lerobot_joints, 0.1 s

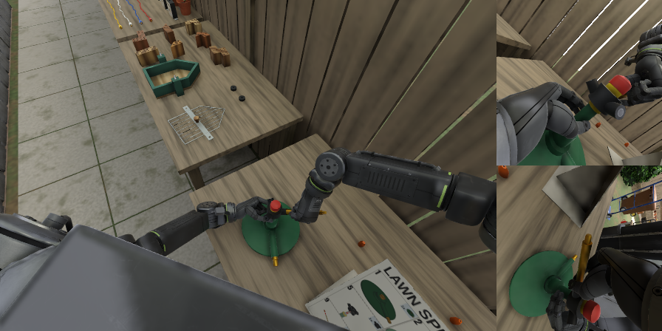R joints 71 25 -105 91 101 -67 -153, 398 -20 164, 13 51 -85, -88 -34 -34, 0, tips 18 34 102, 14 48 105, 6 38 53, -8 36 47, -18 35 43. L joints 3 20 -33 62 143 -52 -46, 390 39 99, -19 -98 -4, -98 19 -1, 16, tips 13 -25 104, 20 -54 105, 6 -54 105, -9 -36 47, -18 -35 43. Torso joints 911. Base. Camera 122 23 769, 52 18 -83, 33 -94 0
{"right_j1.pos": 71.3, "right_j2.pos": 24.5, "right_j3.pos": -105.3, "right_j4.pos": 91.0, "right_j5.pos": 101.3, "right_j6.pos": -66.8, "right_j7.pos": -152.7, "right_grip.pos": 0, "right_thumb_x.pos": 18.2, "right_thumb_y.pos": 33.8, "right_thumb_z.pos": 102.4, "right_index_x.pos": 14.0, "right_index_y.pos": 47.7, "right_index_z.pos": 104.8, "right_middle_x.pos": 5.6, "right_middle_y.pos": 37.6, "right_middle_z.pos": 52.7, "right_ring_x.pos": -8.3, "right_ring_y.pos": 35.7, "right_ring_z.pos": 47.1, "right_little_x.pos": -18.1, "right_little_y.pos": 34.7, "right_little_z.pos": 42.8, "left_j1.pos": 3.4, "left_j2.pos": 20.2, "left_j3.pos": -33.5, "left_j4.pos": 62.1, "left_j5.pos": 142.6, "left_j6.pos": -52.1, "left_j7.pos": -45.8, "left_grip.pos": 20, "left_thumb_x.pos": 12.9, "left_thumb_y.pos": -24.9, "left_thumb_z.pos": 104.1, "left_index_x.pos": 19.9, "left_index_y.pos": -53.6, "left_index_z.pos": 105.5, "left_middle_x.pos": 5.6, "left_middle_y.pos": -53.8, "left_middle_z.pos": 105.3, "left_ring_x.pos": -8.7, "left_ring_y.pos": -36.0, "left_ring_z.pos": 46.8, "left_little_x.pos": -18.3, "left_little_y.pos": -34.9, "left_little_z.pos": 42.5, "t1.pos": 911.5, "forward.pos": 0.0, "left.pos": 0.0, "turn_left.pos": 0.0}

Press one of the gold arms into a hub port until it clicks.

{"right_j1.pos": 71.8, "right_j2.pos": 29.1, "right_j3.pos": -107.6, "right_j4.pos": 103.1, "right_j5.pos": 89.2, "right_j6.pos": -56.7, "right_j7.pos": -131.0, "right_grip.pos": 7, "right_thumb_x.pos": 15.2, "right_thumb_y.pos": 24.8, "right_thumb_z.pos": 103.4, "right_index_x.pos": 13.0, "right_index_y.pos": 52.7, "right_index_z.pos": 104.8, "right_middle_x.pos": 5.6, "right_middle_y.pos": 37.6, "right_middle_z.pos": 54.7, "right_ring_x.pos": -8.3, "right_ring_y.pos": 33.7, "right_ring_z.pos": 50.1, "right_little_x.pos": -17.1, "right_little_y.pos": 32.7, "right_little_z.pos": 44.8, "left_j1.pos": 3.3, "left_j2.pos": 20.3, "left_j3.pos": -33.4, "left_j4.pos": 62.0, "left_j5.pos": 142.6, "left_j6.pos": -52.3, "left_j7.pos": -45.9, "left_grip.pos": 1, "left_thumb_x.pos": 15.0, "left_thumb_y.pos": -43.7, "left_thumb_z.pos": 97.1, "left_index_x.pos": 18.1, "left_index_y.pos": -41.9, "left_index_z.pos": 101.5, "left_middle_x.pos": 4.4, "left_middle_y.pos": -44.6, "left_middle_z.pos": 101.5, "left_ring_x.pos": -8.8, "left_ring_y.pos": -36.3, "left_ring_z.pos": 46.4, "left_little_x.pos": -18.0, "left_little_y.pos": -34.9, "left_little_z.pos": 42.5, "t1.pos": 911.5, "forward.pos": 0.0, "left.pos": 0.3, "turn_left.pos": 0.0}
